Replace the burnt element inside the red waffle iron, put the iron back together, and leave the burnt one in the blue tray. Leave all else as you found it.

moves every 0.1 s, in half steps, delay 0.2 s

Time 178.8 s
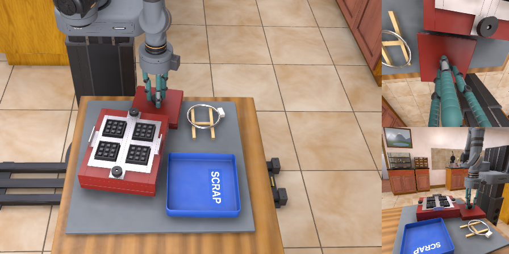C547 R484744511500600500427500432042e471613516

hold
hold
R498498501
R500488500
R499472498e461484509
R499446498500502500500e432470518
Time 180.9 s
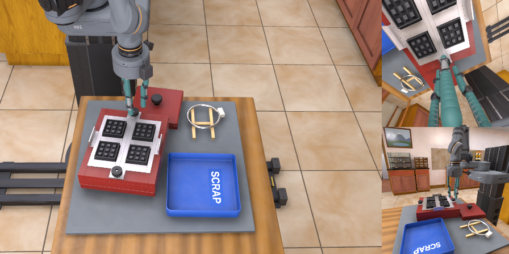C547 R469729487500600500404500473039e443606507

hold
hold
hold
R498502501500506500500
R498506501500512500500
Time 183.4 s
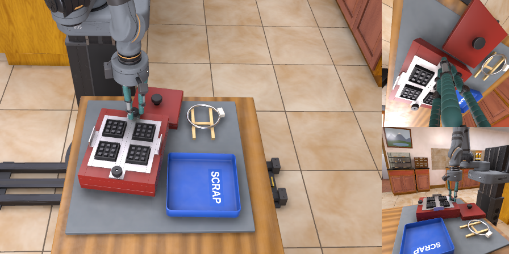C547 R468735487501600500534500594027e450608504

hold
hold
R502500501500456500490
R502500501500412500500
R501500502500396500500
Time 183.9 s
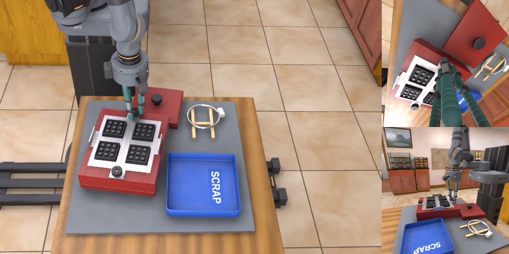C547 R468735487501600500521500598026e449608504

R501500502500394500500
R502500501498394501500
R502500501498394501500
R502500501498394501500
R501500502498394501500
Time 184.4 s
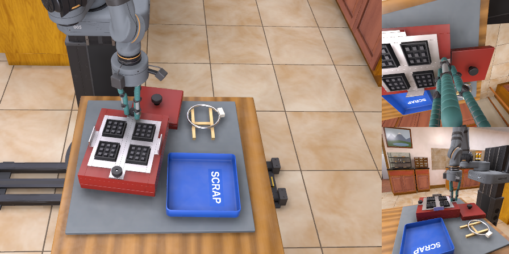C547 R468735487501600501430500572026e448609504

R501500502498394501500
R501500502498394501500e492504507
R501500502498394499500
R501500502498394499500
R501500502498394501500
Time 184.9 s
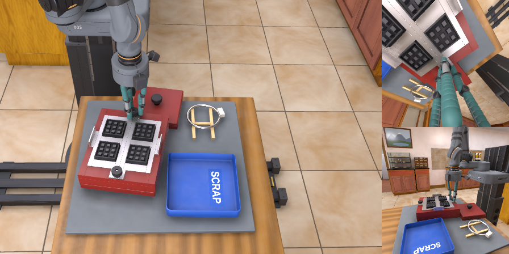C547 R468735487501600501402501482026e447610504

R501500502498394501500
R501500502498394501500
R499500502498394501500
R499500502498396499500
R499500502498394499500
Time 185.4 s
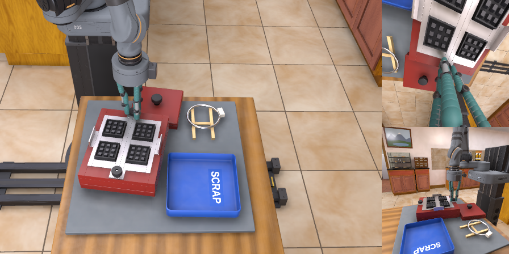C547 R468735487500600501462501408026e446610505

R499500502498392499500
R499500502500394500500
R499500502500394500500
R498500501500396500500
R498500501499396498500
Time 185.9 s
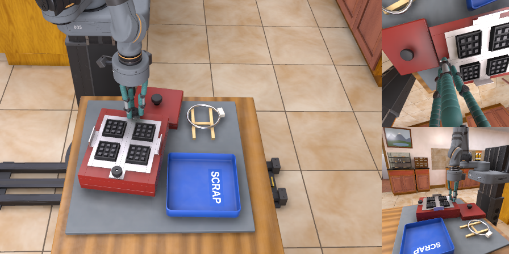C547 R468735487500600501557500418026e446610505

R498500501498396499500
R498500501498396499500
R500500500500396500500
R500500500498394501500
R500500500498402499500
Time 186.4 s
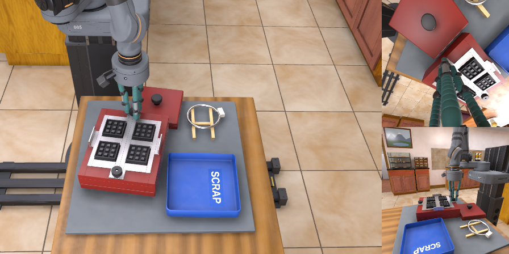C547 R468735487500600501600500502026e445610505

R500500500499438498500
R500500500499478498500
hold
hold
R500500500500546500510
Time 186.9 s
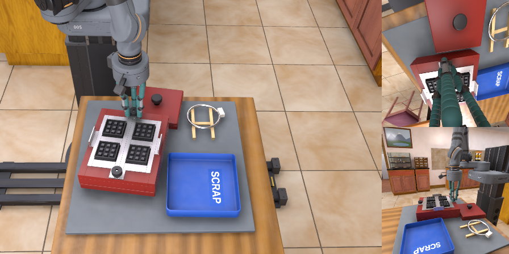C547 R468735487500600501588499548026e445610505

R500500500500594500509
R500500500499610498500
R500500500499610498500e493500504
R500500500500610500500
R500500500500612500500
